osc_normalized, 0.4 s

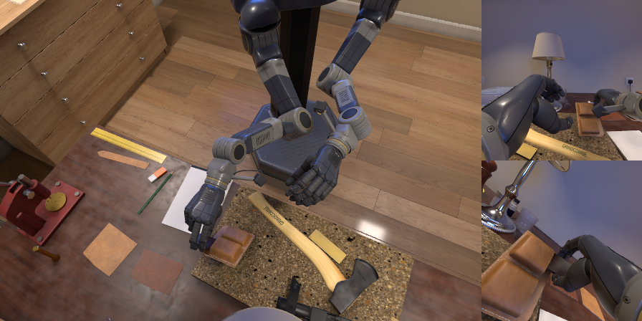R 625 -559 854, 44 -42 -80, 63 -49 60, 34, tips 15 23 124, 24 72 125, 6 72 125, -10 41 57, -21 41 51. L 603 -320 944, 12 -85 -51, -75 27 -61, 46, tips 15 -16 124, 21 -77 125, 4 -77 126, -12 -78 122, -28 -80 109. Camera 907 -488 1633, -52 10 -85, 30 95 -8

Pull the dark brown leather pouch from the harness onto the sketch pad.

[-0.114, 0.088, 0.102, -0.276, -0.354, -0.016, 0.63, 0.000, 0.010, -0.003, -0.003, -0.006, 0.000, 0.001, -0.006, -0.003, 0.003, 0.006, -0.004, -0.003, 0.008, -0.003, -0.076, -0.020, 0.103, -0.030, 0.450, 0.024, 0.05, 0.000, 0.000, 0.000, 0.000, 0.000, 0.000, 0.000, 0.000, 0.000, 0.000, 0.000, 0.000, 0.000, 0.000, 0.000]
